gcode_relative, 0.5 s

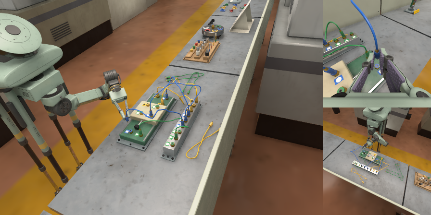R 654 61 155, 64 -56 -52, -65 -76 0, 13. Base. Camera 1255 -608 893, -38 67 -63, 90 43 -9

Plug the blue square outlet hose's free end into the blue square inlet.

G91 G1 X1.5 Y-1.4 Z-28.6 A0.4 B-2.0 C-0.5 S0.0
